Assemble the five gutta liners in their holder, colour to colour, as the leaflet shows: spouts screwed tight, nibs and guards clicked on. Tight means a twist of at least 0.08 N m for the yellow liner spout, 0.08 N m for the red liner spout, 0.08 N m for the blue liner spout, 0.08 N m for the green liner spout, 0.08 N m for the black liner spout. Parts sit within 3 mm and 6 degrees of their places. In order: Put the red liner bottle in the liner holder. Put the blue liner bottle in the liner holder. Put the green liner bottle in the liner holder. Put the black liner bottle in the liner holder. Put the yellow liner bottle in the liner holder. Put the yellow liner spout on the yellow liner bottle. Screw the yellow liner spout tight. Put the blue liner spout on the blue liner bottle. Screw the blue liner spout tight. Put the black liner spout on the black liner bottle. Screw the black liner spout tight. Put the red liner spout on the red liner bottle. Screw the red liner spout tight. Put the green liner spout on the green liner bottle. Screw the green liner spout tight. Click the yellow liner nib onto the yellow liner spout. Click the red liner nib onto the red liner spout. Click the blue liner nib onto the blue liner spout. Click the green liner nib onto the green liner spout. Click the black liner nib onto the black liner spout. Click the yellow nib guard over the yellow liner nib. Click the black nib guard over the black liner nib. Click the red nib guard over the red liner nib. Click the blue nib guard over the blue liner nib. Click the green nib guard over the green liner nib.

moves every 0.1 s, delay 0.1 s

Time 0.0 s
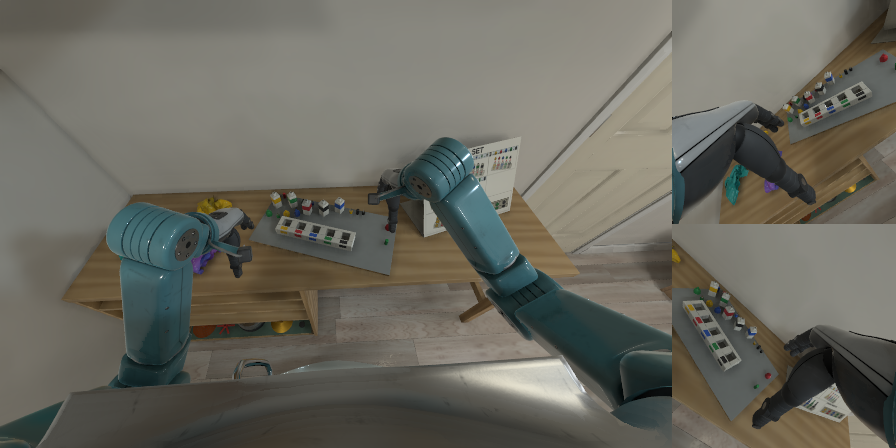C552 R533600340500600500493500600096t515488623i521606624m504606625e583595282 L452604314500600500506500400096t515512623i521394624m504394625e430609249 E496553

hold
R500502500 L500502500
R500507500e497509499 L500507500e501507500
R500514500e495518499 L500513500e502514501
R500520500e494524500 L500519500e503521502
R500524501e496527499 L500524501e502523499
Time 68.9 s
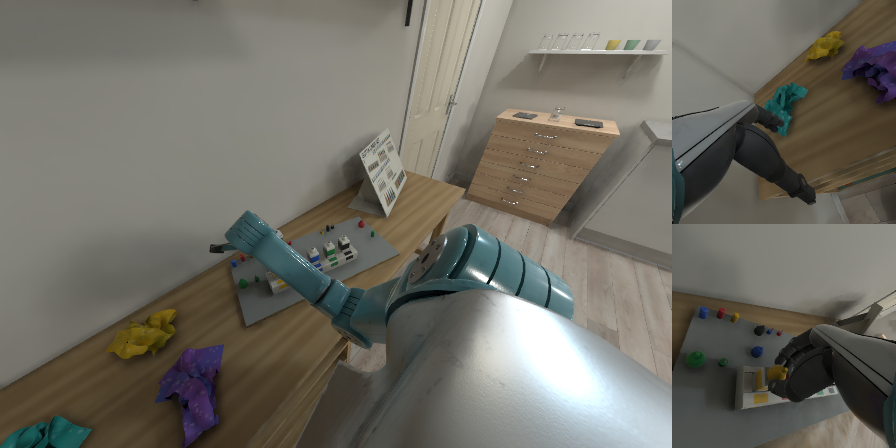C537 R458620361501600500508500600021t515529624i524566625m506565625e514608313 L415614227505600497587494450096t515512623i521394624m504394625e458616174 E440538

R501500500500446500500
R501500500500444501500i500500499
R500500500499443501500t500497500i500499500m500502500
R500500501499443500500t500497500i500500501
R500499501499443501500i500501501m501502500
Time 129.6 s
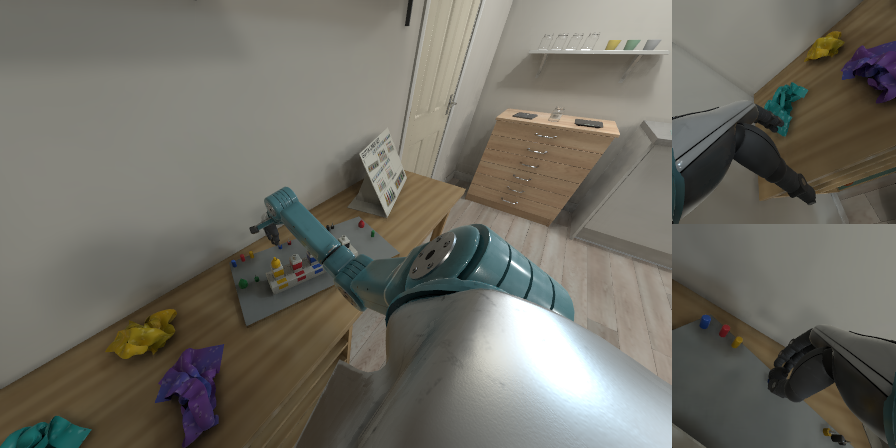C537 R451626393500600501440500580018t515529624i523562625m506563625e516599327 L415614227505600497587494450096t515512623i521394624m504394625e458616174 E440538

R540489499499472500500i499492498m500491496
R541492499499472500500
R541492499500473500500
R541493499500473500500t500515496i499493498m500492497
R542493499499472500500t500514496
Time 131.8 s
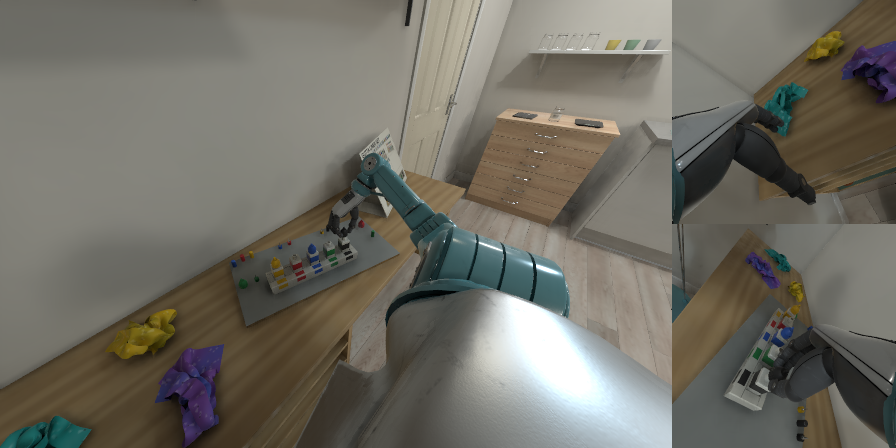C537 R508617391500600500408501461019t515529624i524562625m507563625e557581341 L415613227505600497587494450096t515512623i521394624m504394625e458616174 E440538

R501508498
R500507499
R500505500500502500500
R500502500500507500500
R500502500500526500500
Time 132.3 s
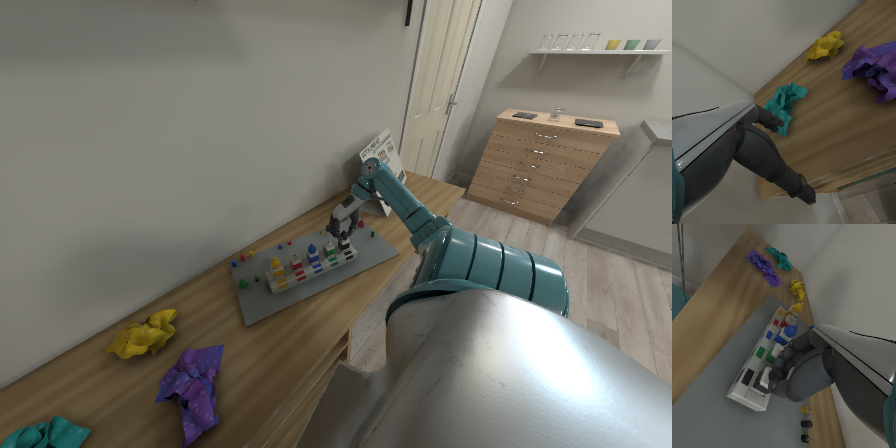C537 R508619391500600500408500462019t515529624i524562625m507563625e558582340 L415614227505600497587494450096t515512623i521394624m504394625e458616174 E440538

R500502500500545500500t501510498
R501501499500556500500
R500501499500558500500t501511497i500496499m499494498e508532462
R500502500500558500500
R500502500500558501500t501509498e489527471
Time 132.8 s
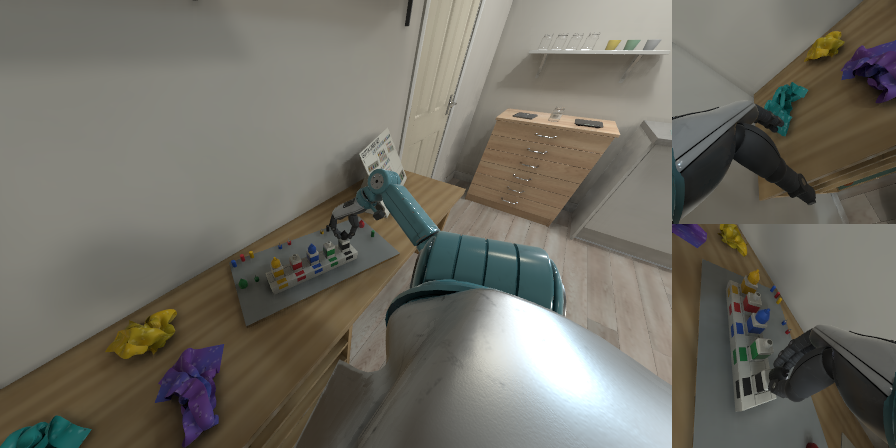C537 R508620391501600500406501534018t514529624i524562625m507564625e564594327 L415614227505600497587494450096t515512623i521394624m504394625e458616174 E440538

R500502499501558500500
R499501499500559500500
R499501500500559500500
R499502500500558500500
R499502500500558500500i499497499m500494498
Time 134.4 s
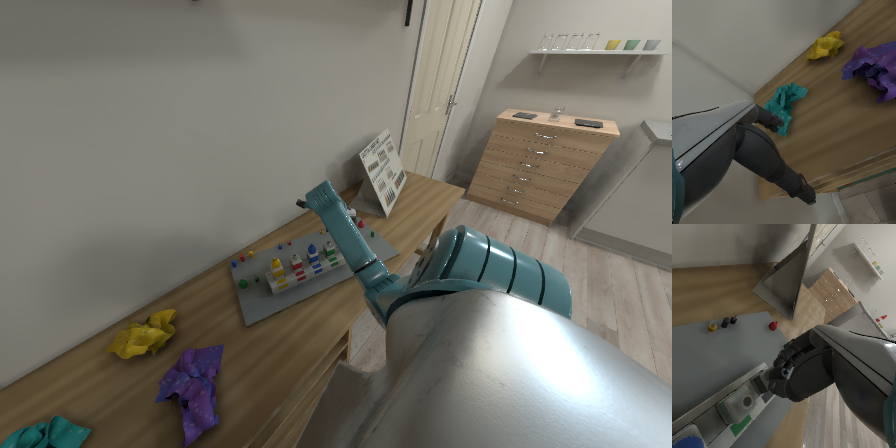C537 R508620391500600500563500578019t515529624i524562625m506564625e531607321 L415614227505600497587494450096t515512623i521394624m504394625e458616174 E440538

R500501500499491500500t500498500i500502500m500502500
R500501500499473500500t500498500i500503500m500503500
R501500500500455500500t500497500i500503500m500503500
R501499500500445500500t500497500i500506500m500504500
R501499500500443501500
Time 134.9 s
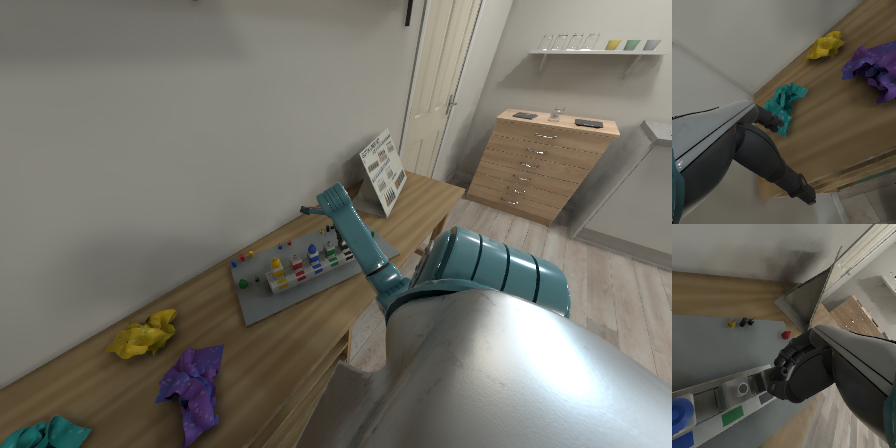C537 R508620391501600499531501595025t515526624i524565625m506567625e541608318 L415614227505600497587494450096t515512623i521394624m504394625e458616174 E440538

R501499500500443501500
R501498500501443501500
R501498501500443501500
R500499501500443501500
R500499501500443501500
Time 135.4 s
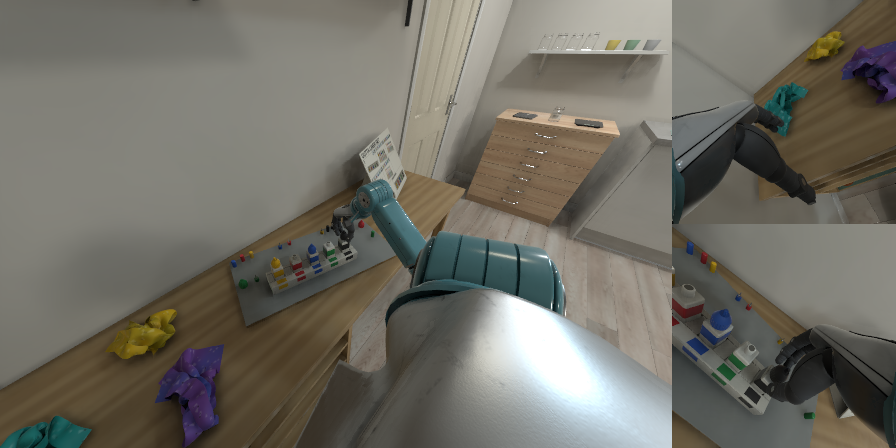C537 R508620391502600500435501576031t515524624i524570625m506569625e561601320 L415614228505600497587494450096t515512623i521394624m504394625e458616174 E440538

R500499501500443501500e502472531
R500498502500443501500
R500498502499444501500
R500499501500444500500
R500499501500448500500t501504500i500498500m500497500
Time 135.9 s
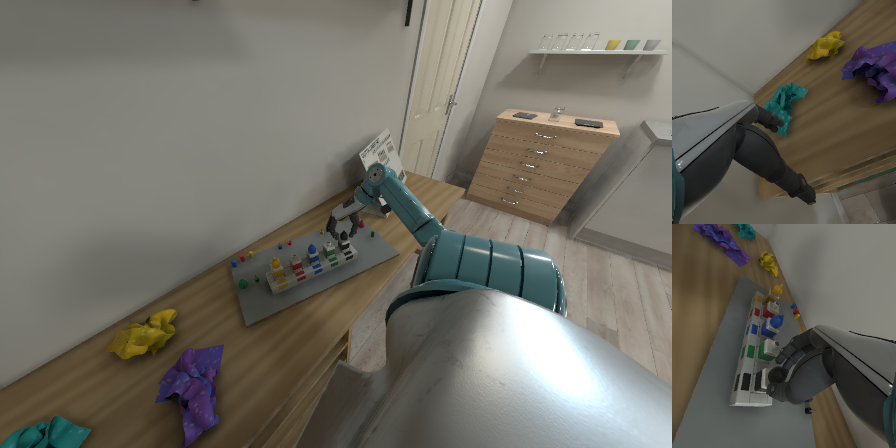C537 R508620391501600500401501484031t515524624i524570625m506570625e562585336 L415614227505600497587494450096t515512623i521394624m504394625e458616174 E440538

R501499501500467500500t501509500i500492500m500492500
R501499501500487500500t501506500i500493500m500494500
R501500500500498500500t500506499i500498500m500498499e502497501
R500500500500502500500t501512497i499497499m500496498e506497500
R500501500500505500500t501518494i499494498m499493497e507499498
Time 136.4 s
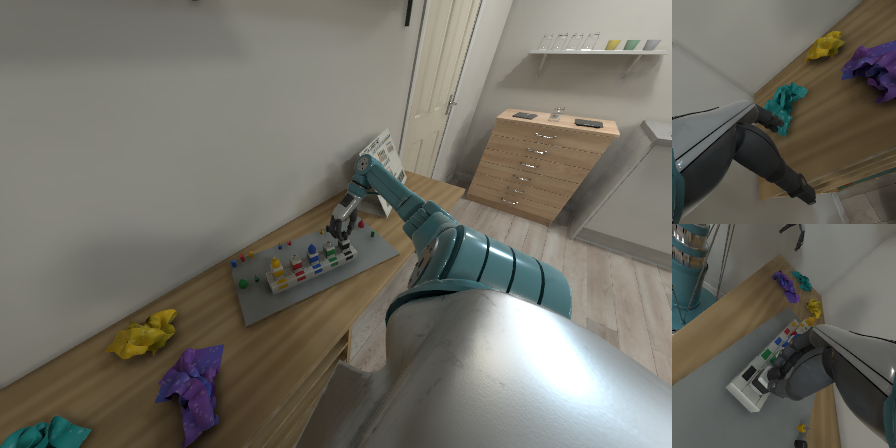C537 R508619391500600500421500439021t515529625i524565626m506564625e554576346 L415614227505600497587494450096t515512623i521394624m504394625e458616174 E440538

R500500500500509500500i499492498
R500501499500525500500t501516495i499491497m499491497
R500501499500543500500m500490496
R501500499500552500500i498491497
R501500500500554500500t503516495m500491497e523530464
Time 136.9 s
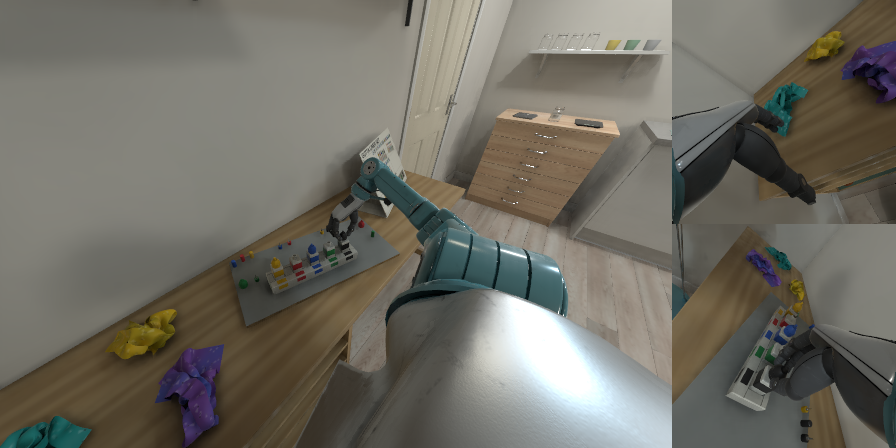C537 R508620391501600500405501470017t514532624i524564625m506564625e562580340 L415614227505600497587494450096t515512623i521394624m504394625e458616174 E440538

R500500500500554500500
R500500499500554500500
R499500499501554501500e501523473
R499500499501554501500
R499501499500554500500
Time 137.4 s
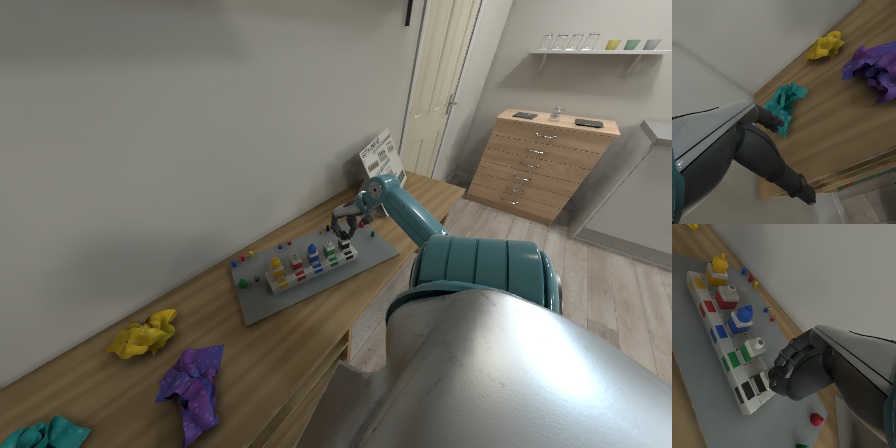C537 R509620391501600500421501562017t515532624i524564625m506564625e570593324 L415613227505600497587494450096t515512623i521394624m504394625e458616174 E440538

R499501500500554500500
R498501500500554500500
R498500500500554500500
R499500500499554500500e446514507
R499500500499552499500
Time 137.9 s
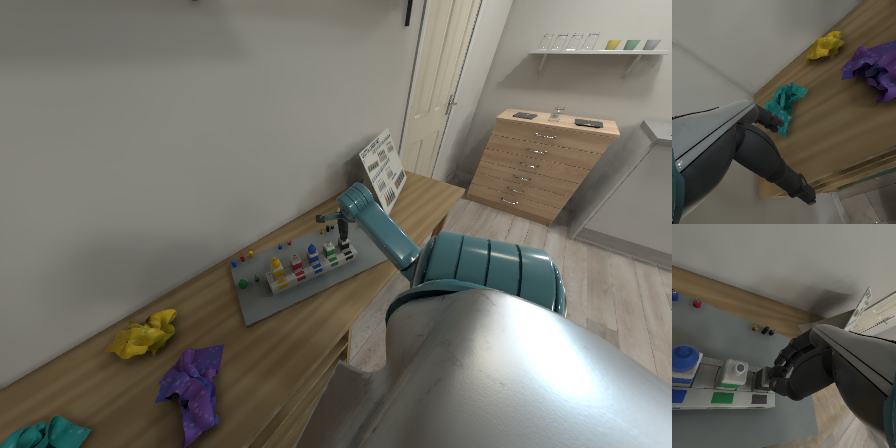C537 R508620391500600500506500600017t515532624i524564625m506564625e556602321 L415614227505600497587494450096t515512623i521394624m504394625e458616174 E440538

R498500499499540499500
R498500500499526499500
R499501500499513499500
hold
hold
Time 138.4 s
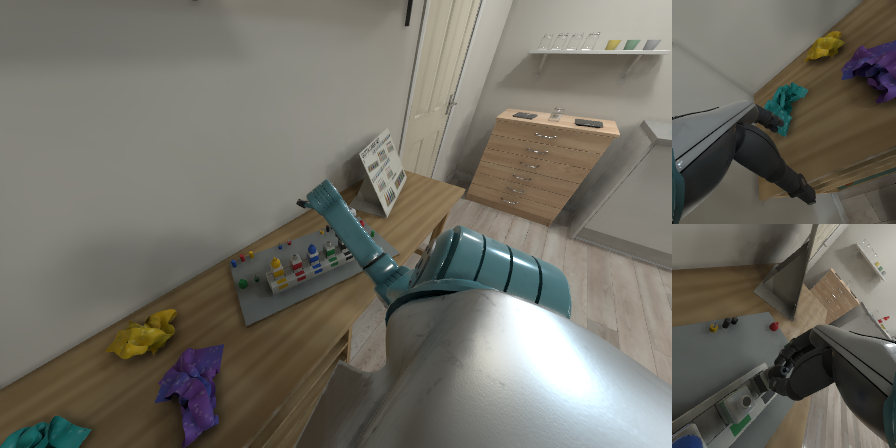C537 R508620391500600500563500578017t515532624i524564625m506564625e537604324 L415614227505600497587494450096t515512623i521394624m504394625e458616174 E440538

hold
R500500500500499500500t501508498i499496499m500496499
R500500500500498500500t499500500i500499500m500499500
R500500500500496500500t500499500i500501500m500501500
R500500500500490500500t500499500i500502500m500502500
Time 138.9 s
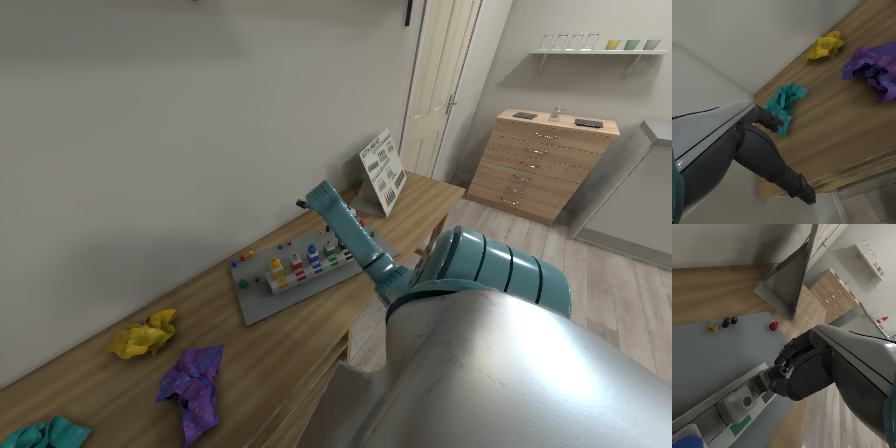C537 R508620391500600500562500579019t515530624i524565625m506564625e537604324 L415614227505600497587494450096t515512623i521394624m504394625e458616174 E440538

R501500500500473500500t500499500i500503500m500503500
R501500499499455500500t500498500i500503500m500503500
R501500499499446500500t500496500i500503500m500504500
R501500500500444501500t500496500e549489492
R501500500500443501500i500501500
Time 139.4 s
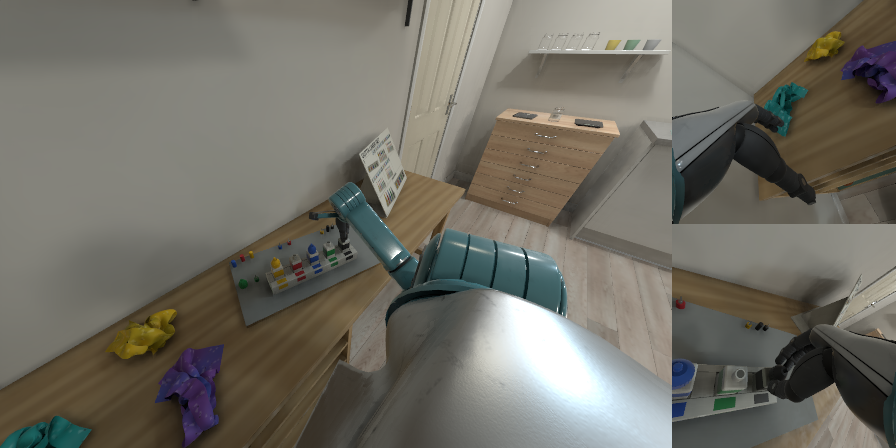C537 R508620391501600499501501600027t515527624i524569625m506569625e552604321 L415614227505600497587494450096t515512623i521394624m504394625e458616174 E440538

R501499500500443501500t500498500
R501500500500443501500
R500500501500443501500e518476516
R500500502500444501500
R500499502500444501500
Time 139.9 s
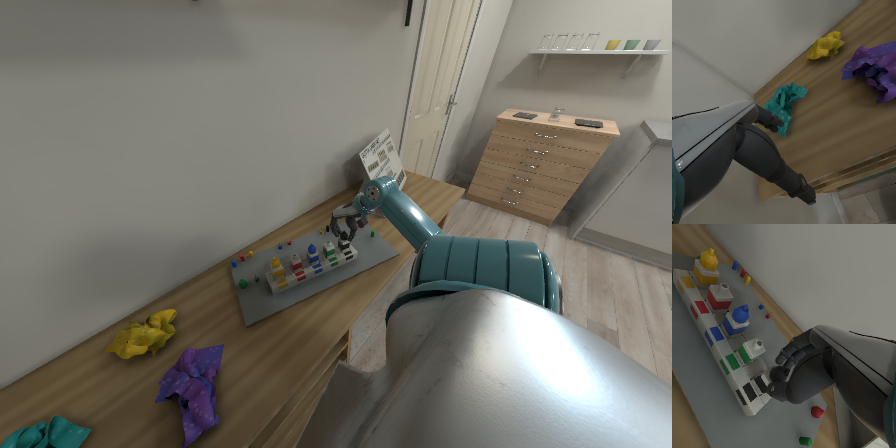C537 R508620391501600500415501553030t514524624i524570625m506570625e569593324 L415614227505600497587494450096t515512623i521394624m504394625e458616174 E440538

R500499501499444501500e487472534
R500499501499444500500
R500500501500445500500
R501500501500448500500t501502500i500499500m501498500
R501499501500465501500t501508500i500494500m501493500
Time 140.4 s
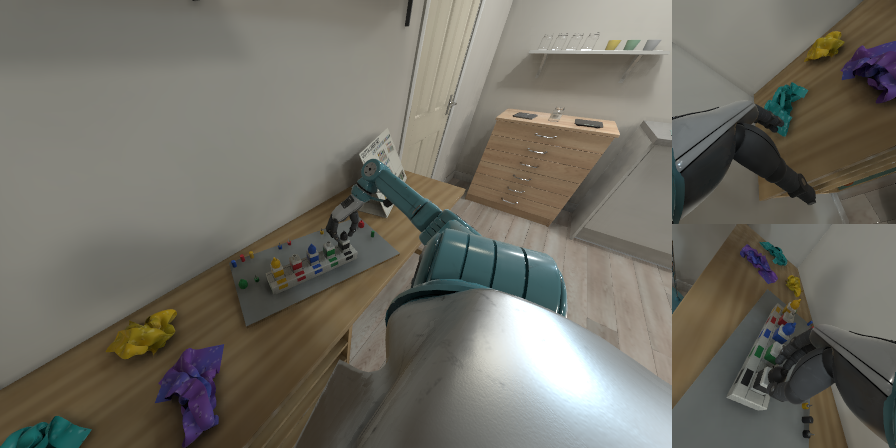C537 R508620391501600500409501457030t514524624i524570625m506570625e562578341 L415614227505600497587494450096t515512623i521394624m504394625e458616174 E440538

Rt501511500i500489500m500489500
Rt500505499i500499500m500498499
R500500500500502499500t501510497i499497499m499497498
R500500500500504499500t501517494i499495498m500495497
R500500500500507500500t501517494i499492497m500493497
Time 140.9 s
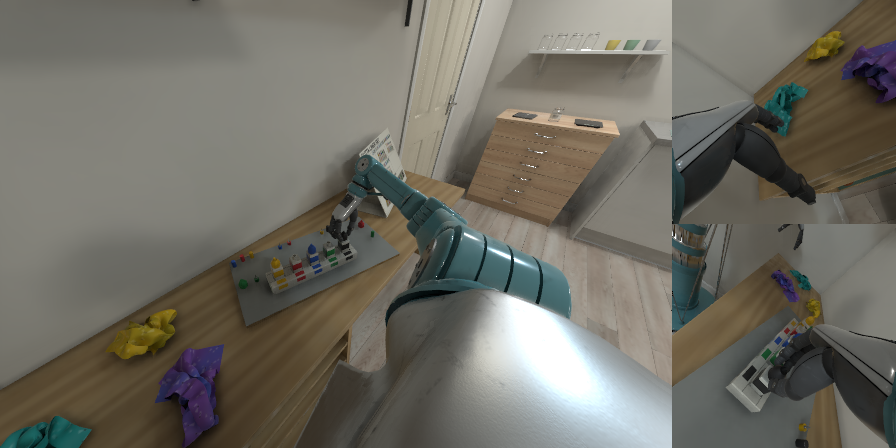C537 R508620391500600500420500440020t516531624i524566625m506565625e555574346 L415614227505600497587494450096t515512623i521394624m504394625e458616174 E440538

R500501499500522500500t501516495i499490497m500491497
R500501499500540500500e530521475
R500500499501551500500
R501500500500554500500
R500500500500554501500
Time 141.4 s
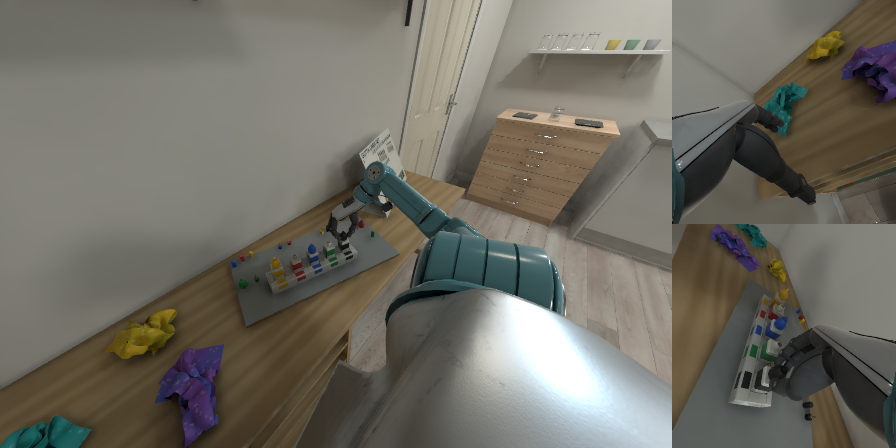C537 R508620391501600501400501495018t515532624i524565625m507565625e566581337 L415614227505600497587494450096t515512623i521394624m504394625e458616174 E440538

R500500499500554501500e511525469
R500500499500554500500
R499500499500554500500
R499500499500553500500e484522487
R499500500500553500500
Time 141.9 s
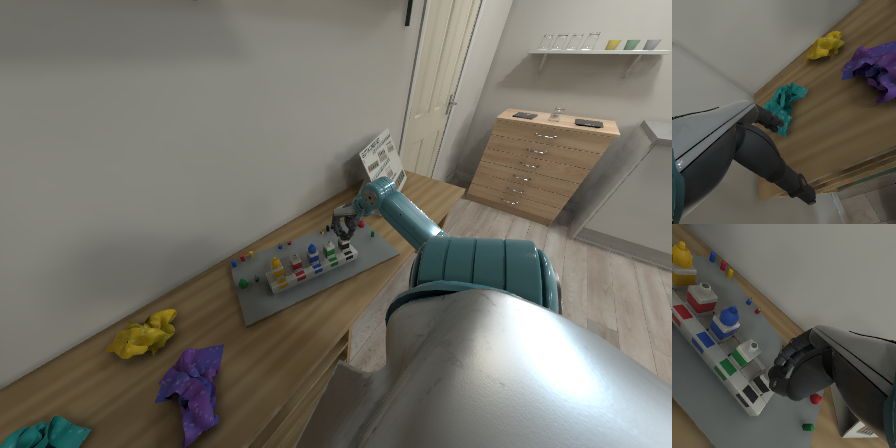C537 R509620391501600500439501579018t515531624i524565625m507565625e571592323 L415614227505600497587494450096t515512623i521394624m504394625e458616174 E440538

R498501500500554500500
R498501500500554500500
R499500500500554500500
R499500500499553499500
R498500499499543499500
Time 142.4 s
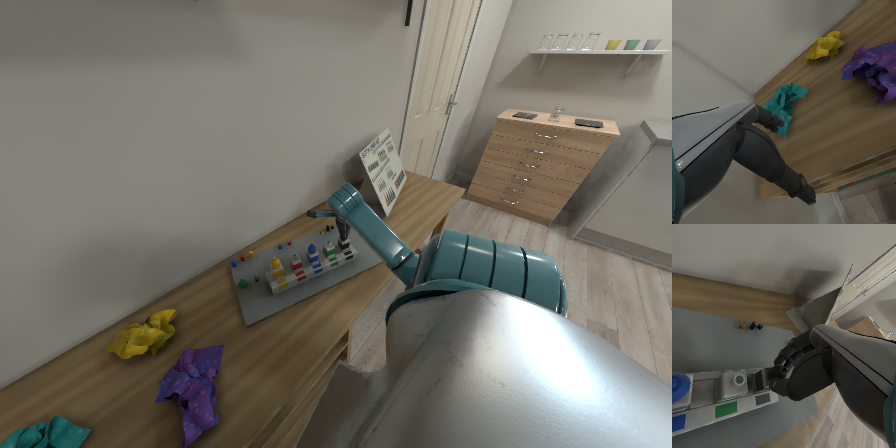C537 R508620391499600500530500595018t515531624i524565625m507564625e554602323 L415614227505600497587494450096t515512623i521394624m504394625e458616174 E440538

R498500499499530499500
R499500499499516499500
hold
hold
R500501500500499500500t502514496i498493498m500493498
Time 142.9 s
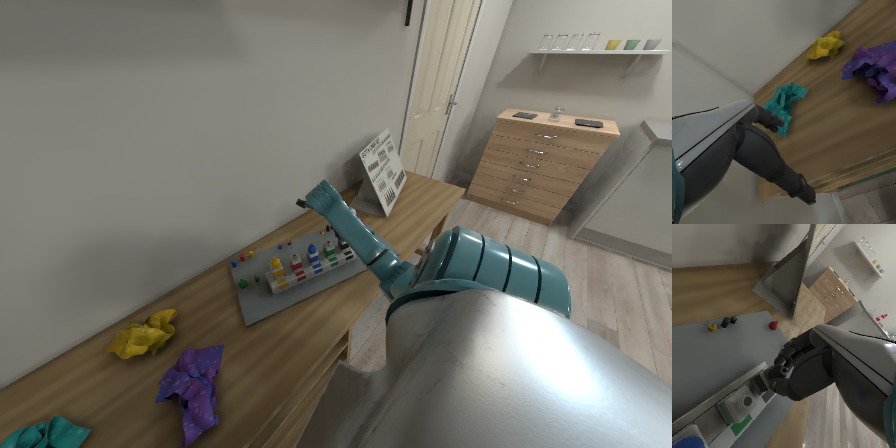C537 R508620391500600500563500577018t515531624i524565625m507565625e540603326 L415614227505600497587494450096t515512623i521394624m504394625e458616174 E440538

R500501500500497500500t501506498i499497499m500497499
R500500500500495500500t500499500i500501500m500501500
R500500500500491500500
R500500500500474500500t500499500i500502500m500502500
R501500500500455500500t500498500i500502500m500502500e544495491
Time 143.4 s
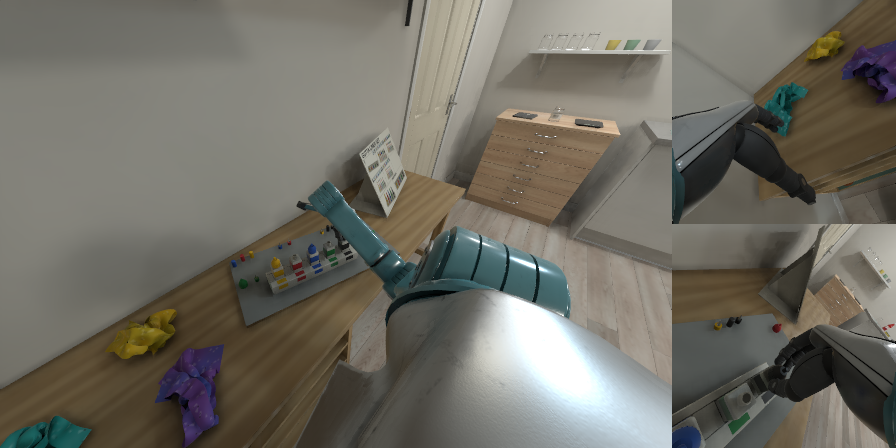C537 R508620391500600500554500584021t515529624i524566625m507566625e542603325 L415614227505600497587494450096t515512623i521394624m504394625e458616174 E440538

R502500500500445500500t500497500i500503500m500504500
R501500500500443500500
R500500500500443500500t500497500i500501500m500502500
R501499500500443501500t500497500
R501499500499444501500
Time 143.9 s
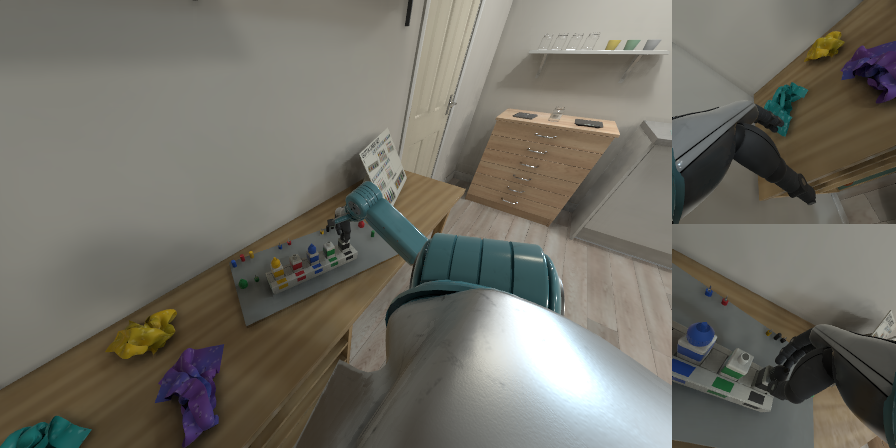C537 R508620391502600500460501592028t515526624i524569625m507570625e565598321 L415614227505600497587494450096t515512623i521394624m504394625e458616174 E440538

R501499501500444501500e516475515
R501499502500443501500i500501500
R501499502500443501500
R500499502499444501500e483475534
R499500501499444500500
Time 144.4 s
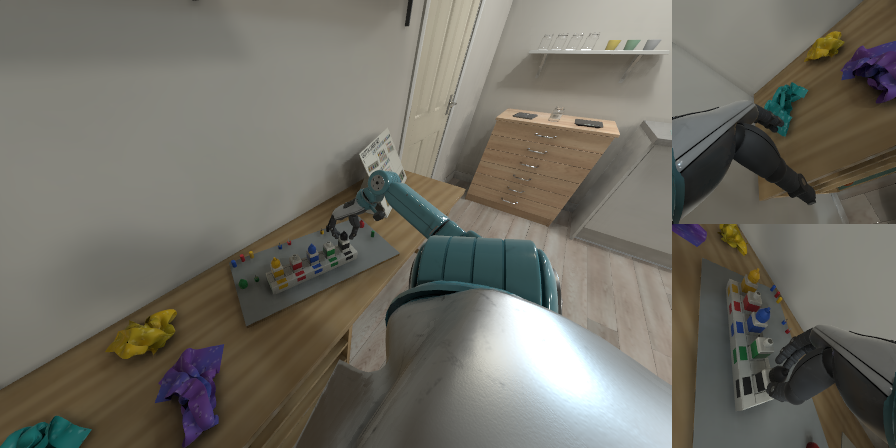C537 R508620391501600500401501515030t515524624i524570625m507570625e572584330 L415614227505600497587494450096t515512623i521394624m504394625e458616174 E440538

R499500501500447500500
R500499501501451501500
R501498501500465501500t500505500i500495500m500494500
R501499501500484500500t500511500i500489500m500489500
Ri500489500
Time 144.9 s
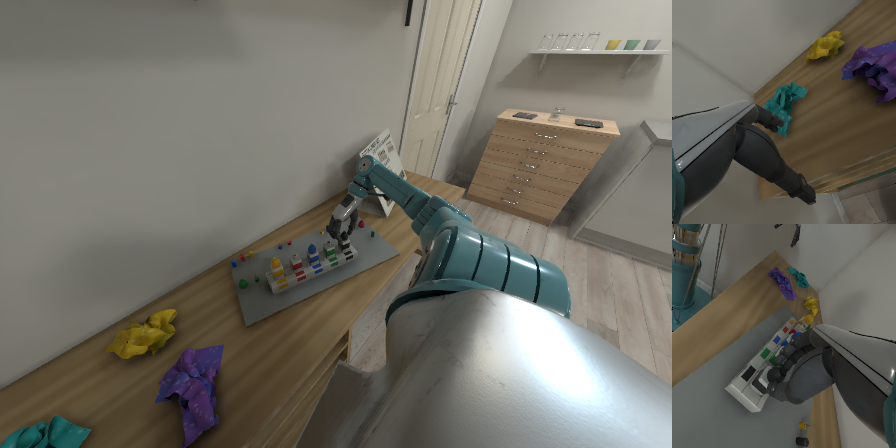C537 R508620391499600500420500440026t515526624i524568625m507567625e557573346 L415614227505600497587494450096t515512623i521394624m504394625e458616174 E440538

Rt500503500i499500500m500499500
R500501500500503500500t501509497i499500499m499498498
R500501500500506500500t502517494i498496498m499495496
R500501499500518500500t502517494i499493497m499493496
R500501499500534499500t502516494i499490497m500490496
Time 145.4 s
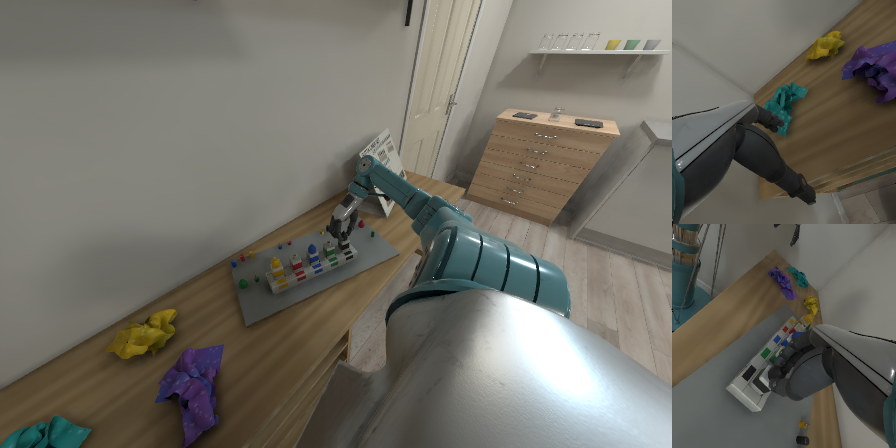C537 R508620391500600500417500445018t515532624i524565625m506564625e558573346 L415614227505600497587494450096t515512623i521394624m504394625e458616174 E440538

R500501499500545500500t501516495
R500500499500551500500e530525467
R501500499500553500500i498492498m500491497
R500500500500554501500
R500500500500554501500
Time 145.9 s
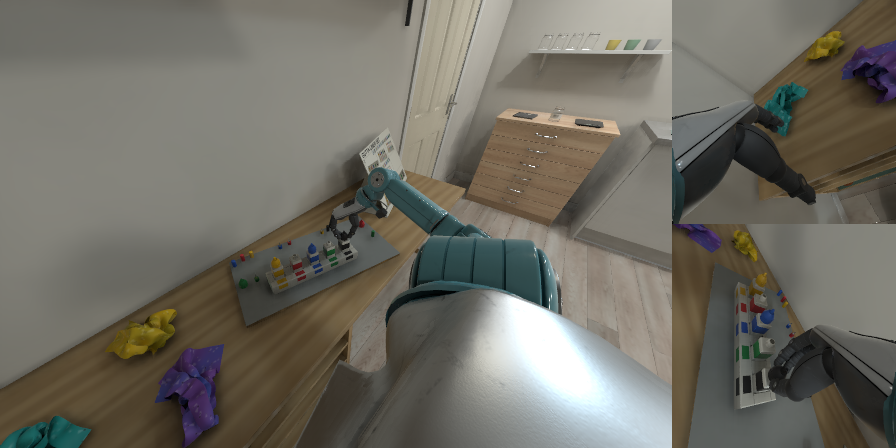C537 R509620391501600500403501526017t514531624i524563625m506563625e572582332 L415613227505600497587494450096t515512623i521394624m504394625e458616174 E440538

R499501499500554500500e500521478
R499501499500554500500
R498501499500554500500
R499501500500554500500
R499501500500554500500
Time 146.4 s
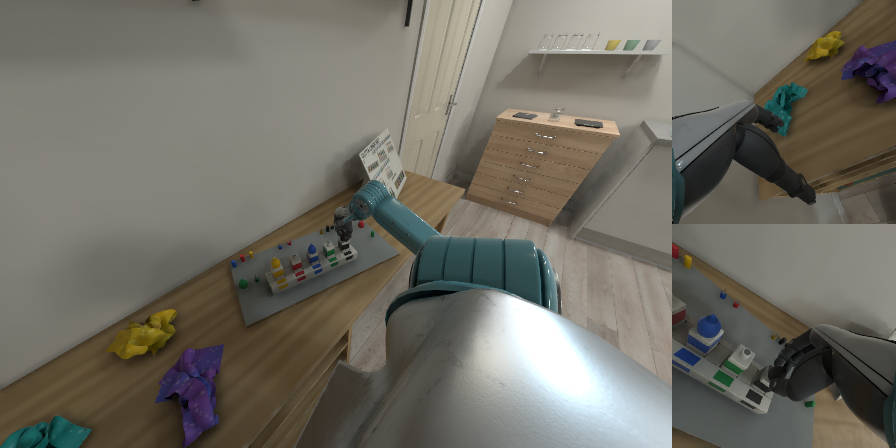C537 R508620391500600500466500594017t514531624i523564625m507564625e571592323 L415614228505600497587494450096t515512623i521394624m504394625e458616174 E440538

R498501500500554500500
R498500500499554499500
R498500500499548499500
R499500500500535499500e458508506
R499500499499521499500t503517495e465510498
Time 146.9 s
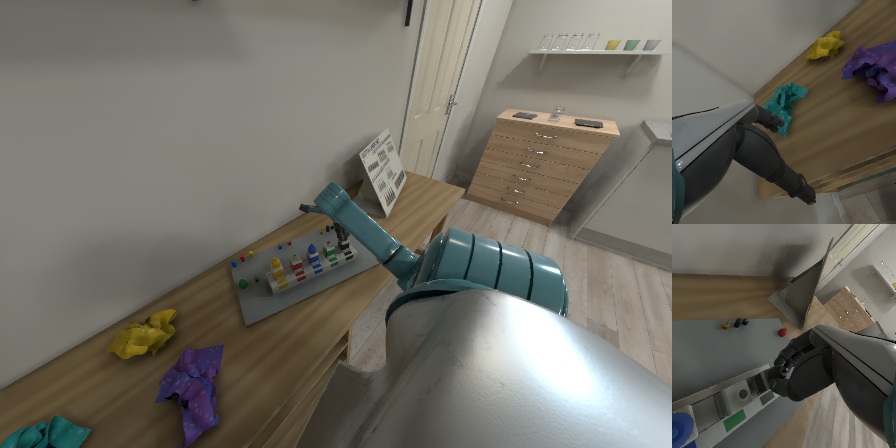C537 R508620391499600500553500585017t514531624i523564625m507564625e550600327 L415614227505600497587494450096t515512623i521394624m504394625e458616174 E440538

R499501499499509499500
hold
hold
R500500500499499500500t502514496i499494498m499493497
R499500500499498500500t501505498i500498499m500497499
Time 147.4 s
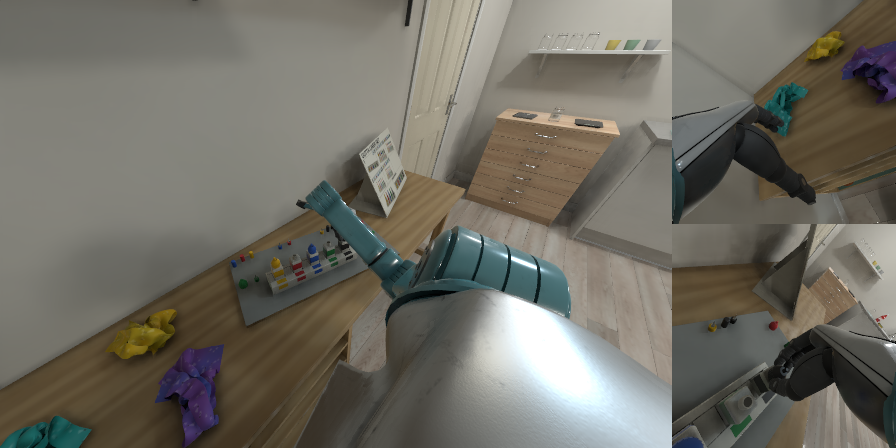C537 R508620391500600500563500578017t515531624i523564625m507564625e541602326 L415614227505600497587494450096t515512623i521394624m504394625e458616174 E440538

R500500499500496500500t500499500i500501500m500501500
R500500499500490500500t500499500i500501500
R500500500500473500500t500499500i500502500m500502500
R501501500500455500500t500498500i500502500m500502500
R501501500500446500500t500496500i500504500m500505500
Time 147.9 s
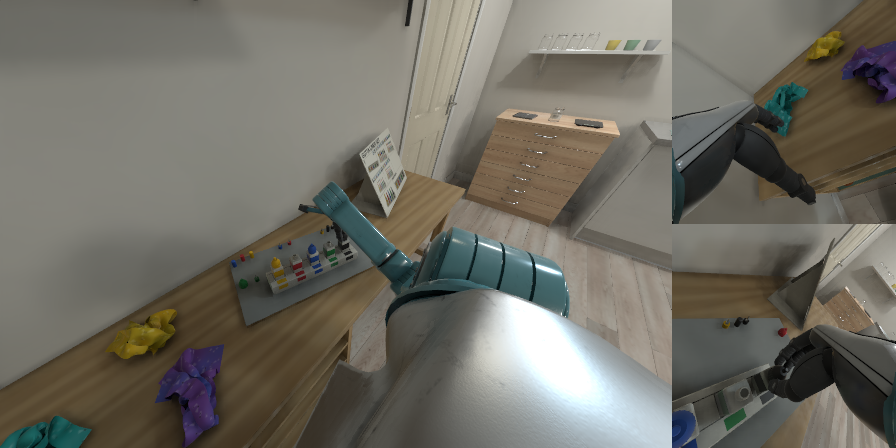C537 R508620391501600499539500592022t515529624i524566625m506565625e547602325 L415614227505600497587494450096t515512623i521394624m504394625e458616174 E440538

R501500500500444501500
R501499500500443501500t500497500
R501499500500443501500
R501499501500443501500
R501499501500444501500e516475515
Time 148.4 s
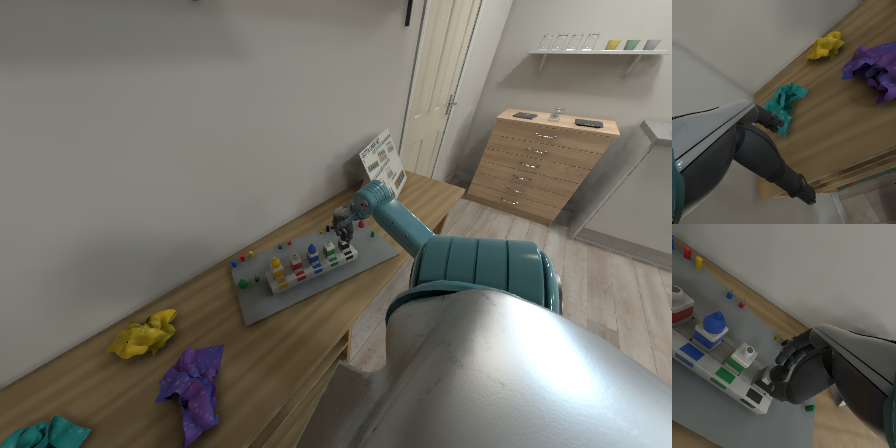C537 R508620390501600500443501582030t515525624i524570625m506570625e569595322 L415614227505600497587494450096t515512623i521394624m504394625e458616174 E440538

R501499502500444501500
R500500502500443501500
R500499502500443501500t501499500e483475534
R500499501500444500500
R499499500500447500500
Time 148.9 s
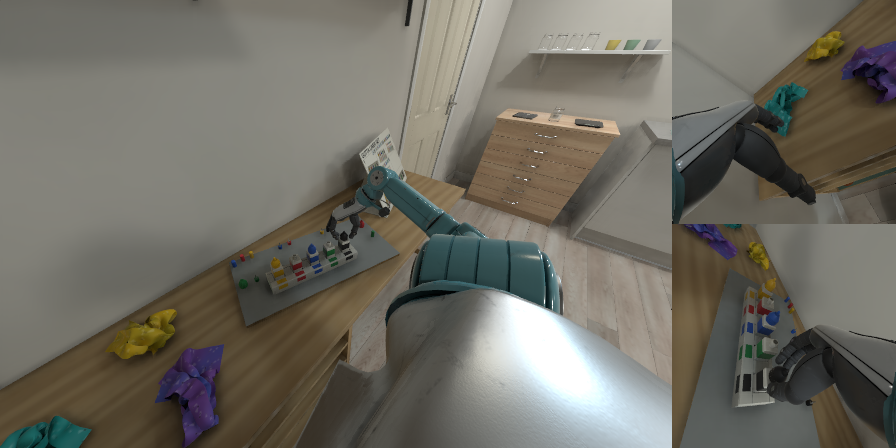C537 R508620391500600500400500495030t515524624i524570625m506570625e570582334 L415614227505600497587494450096t515512623i521394624m504394625e458616174 E440538

R500499501500451500500
R501499501500465500500t500506500i500495500m500494500
R501499501500484500500t500511500i500489500m500489500
Rt500504500i500496500m500497500
R500500500500501500500t500504499i500499499m500499499
